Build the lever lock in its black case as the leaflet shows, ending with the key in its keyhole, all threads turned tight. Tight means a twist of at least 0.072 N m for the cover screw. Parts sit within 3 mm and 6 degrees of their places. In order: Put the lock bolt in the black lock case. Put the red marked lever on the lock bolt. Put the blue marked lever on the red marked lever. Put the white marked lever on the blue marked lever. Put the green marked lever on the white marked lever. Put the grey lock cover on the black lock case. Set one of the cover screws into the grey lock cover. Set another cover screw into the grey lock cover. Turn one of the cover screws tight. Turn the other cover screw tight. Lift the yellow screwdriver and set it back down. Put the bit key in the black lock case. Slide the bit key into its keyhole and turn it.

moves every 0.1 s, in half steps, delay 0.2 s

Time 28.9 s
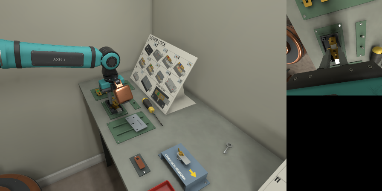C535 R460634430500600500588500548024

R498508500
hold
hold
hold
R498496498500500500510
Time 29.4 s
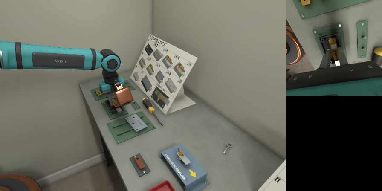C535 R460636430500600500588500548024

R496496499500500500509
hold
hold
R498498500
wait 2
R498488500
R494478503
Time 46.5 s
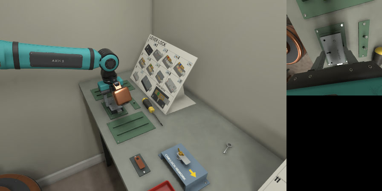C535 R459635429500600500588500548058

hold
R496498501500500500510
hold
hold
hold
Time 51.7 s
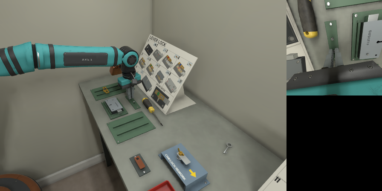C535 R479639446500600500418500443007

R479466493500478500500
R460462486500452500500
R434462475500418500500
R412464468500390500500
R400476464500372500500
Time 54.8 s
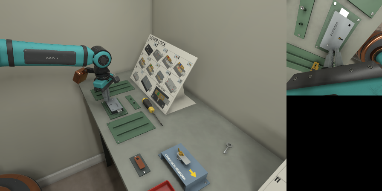C535 R450634436500600500456500410007

R498498498500650498500
R498498498500650498500
R498498498500650498500
R498498498500650498500
R498498498500650500500
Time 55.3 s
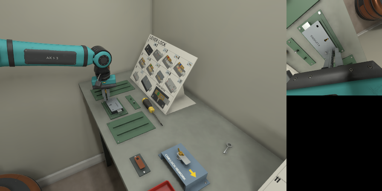C535 R450634436500600500400500492007

R498498498500650498500
R496498499500652498500
R496498499500652498500
R496498499500652500500
R496498501500650500500
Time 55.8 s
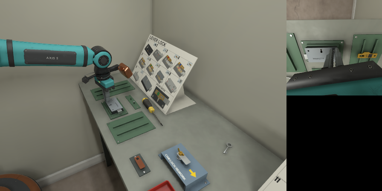C535 R450634436500600500443500582007

R496498501500650500500
R496498501500650500500
R496498501500650502500
R498498500500650502500
R498498500500650502500
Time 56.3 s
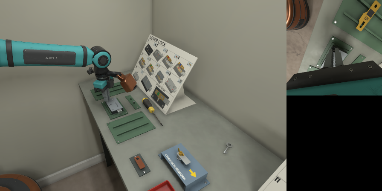C535 R450634436501600500542499591007

R498498500500652500500
R498498500500652500500
R498498500500650500500
R498498500500650502500
R498498500500642502510
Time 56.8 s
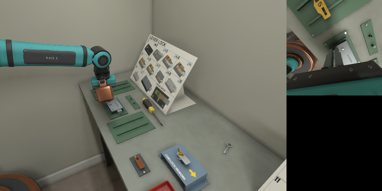C535 R450634436501600500600499509007

R498498500500604500509
R498498500500560500500
hold
hold
hold
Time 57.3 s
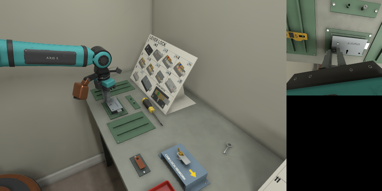C535 R450635436500600500573500431016

hold
R498486498
R498478498500494500506
R498478500500468500500
R500484500500436500500
R502492500500400500500
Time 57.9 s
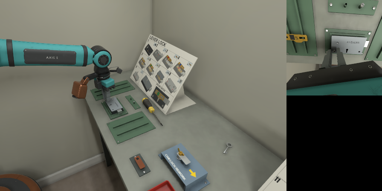C535 R450633436500600500571500430018

R502494500500376500500
R502494500500362500500
R502494500500358500500
R502494500500356498500
R504494499502356498500
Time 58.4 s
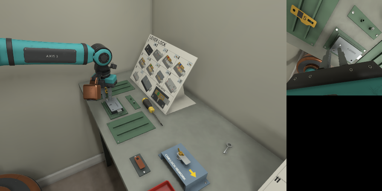C535 R450632436500600500599500486022

R504494499502354498500
R506494499500354500500
R512494500500354500500
R520494501500356500500
R533496501502356500500
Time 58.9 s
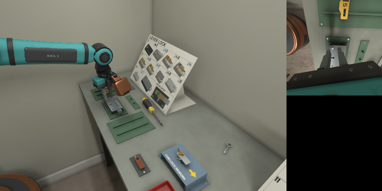C535 R452631436500600500565500576022

R541496502502356498500
R547498501502354498500
R547496501502354498500
R547498501500354500500
R551498503500356500500
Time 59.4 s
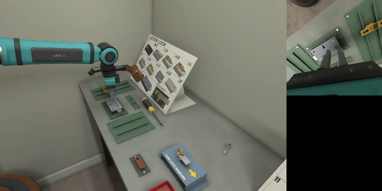C535 R458631436500600500472500596022

R559500502500358500500
R569502502500364500500
R581508502500386500500
R586512506500412500500
R578512505500442500500
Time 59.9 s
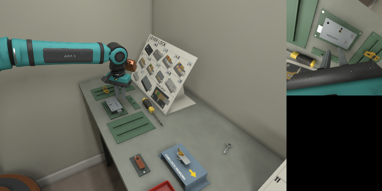C535 R469631436500600500404500529022

R559510503500464500500
R535504501
hold
R504498499
hold
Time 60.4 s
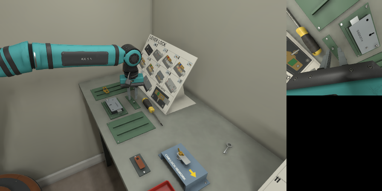C535 R484634437500600500401500486022

hold
hold
R498508498
R496518499
R496524499
R498522500
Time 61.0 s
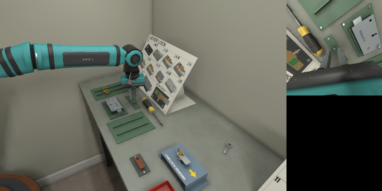C535 R484634437500600500401500485022

R498516500
hold
hold
hold
R498498498500500500478
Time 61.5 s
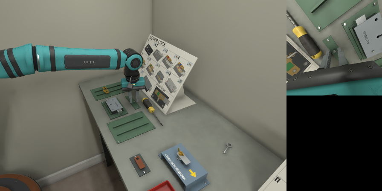C535 R484639437500600500401500485022

hold
hold
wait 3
R498492500
R498484500
R496476501
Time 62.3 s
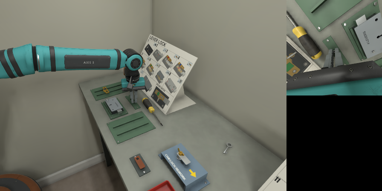C535 R484639437500600500401500485007

R494472499500496500500
R484468490500476500500
R473466480500452500500
R456464464500420500500
R443466454500394500500
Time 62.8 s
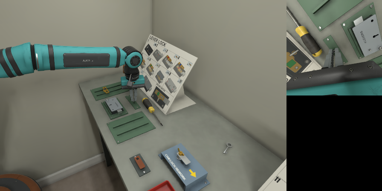C535 R484636437500600500401500484007

R436474449500376500500
R434484447500368500500
R433494445500368500500
R433500445500370500500
R436504449498384500500
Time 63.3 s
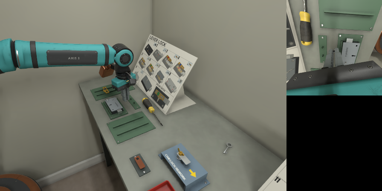C535 R474630429501600500436501423007

R443508456498400500500
R454508464498426500500
R466506473498448500500
R479504483498470500500
hold
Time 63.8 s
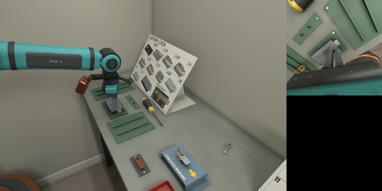C535 R463631420501600501503501400007

hold
hold
hold
R496502501
R496506501
R498510500
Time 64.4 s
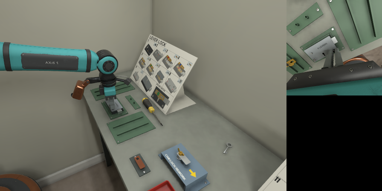C535 R460632417500600500521500402007

R498510498
R498508498
hold
hold
R498500500500546500500
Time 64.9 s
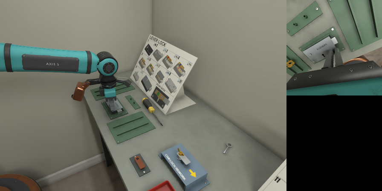C535 R460634417500600500521500402007

R498500500502592500500
R498500500502630500500
R498500500502644500500
R498500498502650500500
R498500498502652500500
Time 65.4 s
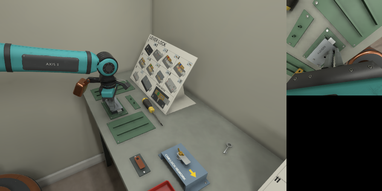C535 R460634417500600500484500401007

R498500498502652500500
R498500500502652500500
R498500500500652500500
R498500500500652500500
R498500500500652500500
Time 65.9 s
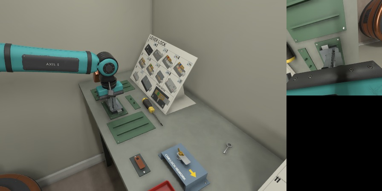C535 R460634417500600500407500463007

R498498498500652498500
R498498498500652498500
R498498498500652498500
R498498498500652498500
R498498500500652500500
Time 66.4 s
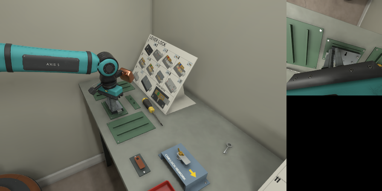C535 R460634417499600500421499562007

R498498500500650500500
R498498500498650500500
R498498500498650500500
R498498500498650500500
R498498498500650500500
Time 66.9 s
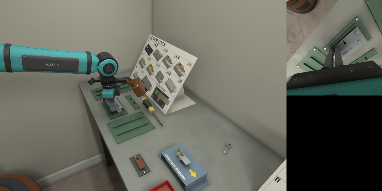C535 R460634417500600501514499599007

R498498498500650500500
R498498498500652500500
R498498498498652502500
R498498500500652502500
R498498500500650502500
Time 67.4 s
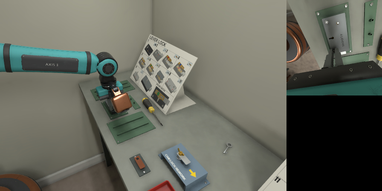C535 R460634417501600501592499538007

R498498500500650502500
R498498500500642502510
R498498500500604502509
R498498500500560500500
hold
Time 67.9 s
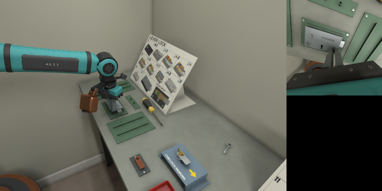C535 R460635417500600500580500440007

hold
hold
hold
hold
R498498498500454500500
R498498498500408500500
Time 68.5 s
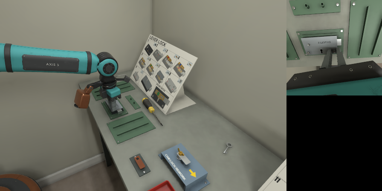C535 R460635417500600500562500421016

R498498498500368500500
R496496499500354500500
R496496501500350500500
R496496501500350498500
R498496500500350498500
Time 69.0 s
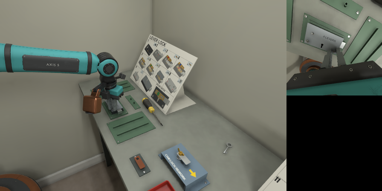C535 R460635417500600500595500468016

R498496498500350498500
R498496498500350498500
R498498498500350500500
R498498500502350500500
R498498500502350500500
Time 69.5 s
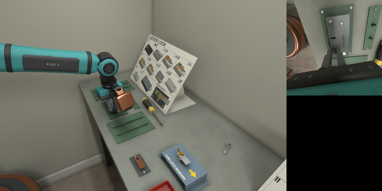C535 R460635417500600500576500565016

R498496500502350498500
R498496498502350498500
R498496498500350498500
R498498498500350500500
R498498500500350500500
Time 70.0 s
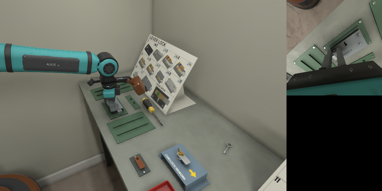C535 R460635417500600500483500598016

R498498500500350500500
R498496500500350500500
R496496499500350500500
R496496499500350500500
R498498498500350502500
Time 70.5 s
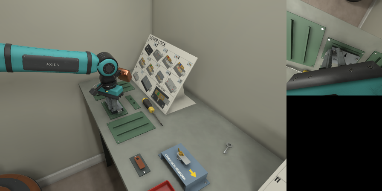C535 R460635417501600500406501535016

R498498498500350502500
R498498500500350502500
R498496500500350500500
R498496500500350500500
R498496498500350500500
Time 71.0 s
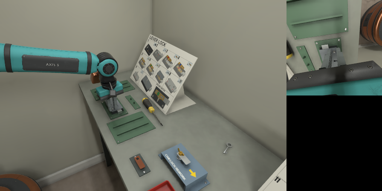C535 R460635417500600500422500437016

R498498498500356500500
R498498498500396500500
R498498500498440498500
R498496500
R498496500498494500484
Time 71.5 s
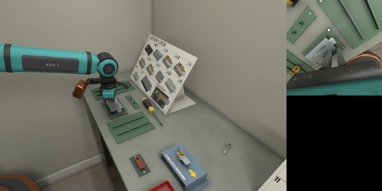C535 R460635417500600501503501400016

R498496500500500500500
hold
hold
R498498498500508500500
R498498498500546500500
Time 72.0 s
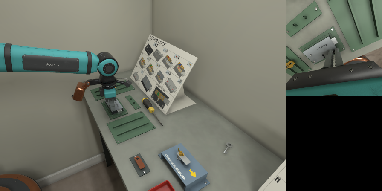C535 R460635417500600500519500402007

R498498498500590500500
R498498498500628500500
R498498500500644500500
R498498500500648500500
R498498500500650500500
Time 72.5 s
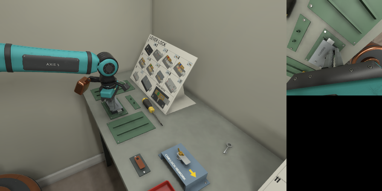C535 R460635417500600500472500404007

R498498500502650498500
R498498500502650498500
R498498500502650498500
R498498498500650498500
R498498498500652498500
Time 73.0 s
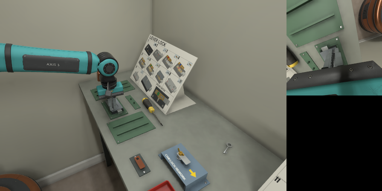C535 R460635417500600500403500475007

R498498498500652498500
R498498500500650498500
R498498500500650500500
R498498500500650500500
R498498500500650500500
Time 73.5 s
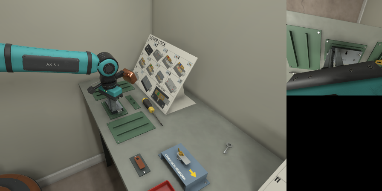C535 R460635417500600500430500571007

R498498498500650500500
R498498498498650500500
R498498498498652500500
R498498498498652500500
R498498500498652500500
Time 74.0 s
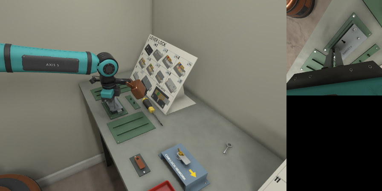C535 R460635417500600501526499597007

R498498500498650500500
R498498500498650500500
R498498500500650500500
R498498500500650502500
R498498500500650502500
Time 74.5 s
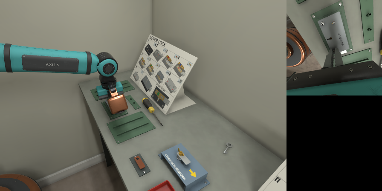C535 R460635417501600500596499526007

R498498498500650502500
R498498498500644502510
R498498500500604500509
R498498500500560500500
R496498501
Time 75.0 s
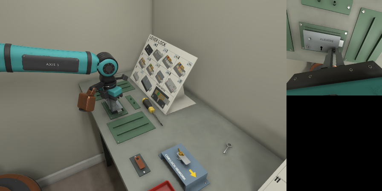C535 R460635417500600500573500432017

hold
hold
hold
R498496500500454500500
R498496500500406500500
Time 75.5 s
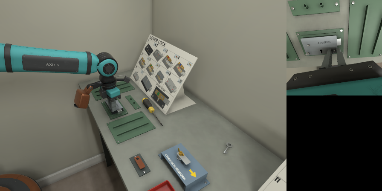C535 R460635417500600500560500420016

R498496500500368500500
R498496498500354500500
R498496498500350500500
R498496498500350500500
R498498500500350498500
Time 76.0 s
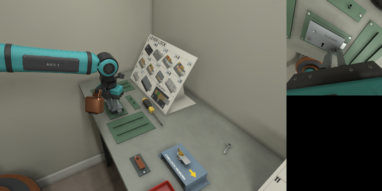C535 R460635417500600500597500476016

R498498500502350498500
R498498500502350498500
R498496498500348498500
R498496498500348498500
R496496499500348498500
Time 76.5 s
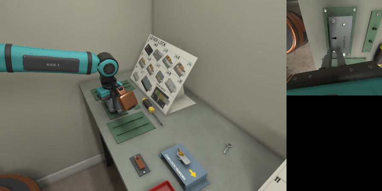C535 R460635417500600500570500572016

R496496501500350500500
R496498501500350500500
R498498500502350500500
R498498498502350500500
R498496498502350500500
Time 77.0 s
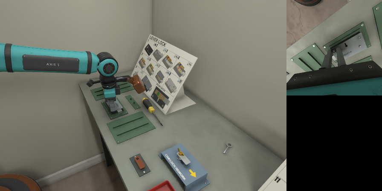C535 R460635417500600500483500599016

R498496498500350500500
R498496500500350500500
R498498500500350500500
R498498498500348500500
R498498498500348500500
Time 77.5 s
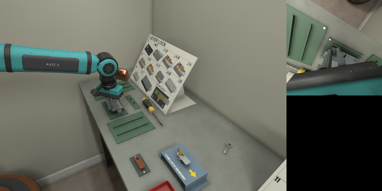C535 R460635417500600500403500526016

R498496498500348500500
R498496500500350500500
R498496500500350500500
R498498500498350500500
R498498498498350500500
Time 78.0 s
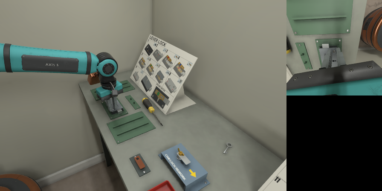C535 R460635417501600501429501429016

R498498498498358500500
R498496498500396500500
R498496500500440500500
hold
R498496500498494500484
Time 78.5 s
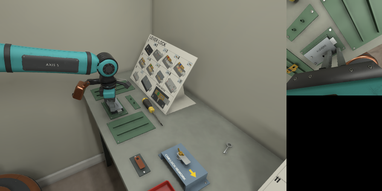C535 R460635417500600501509501400016

hold
hold
hold
R496498499500508500500
R496498499500546500500
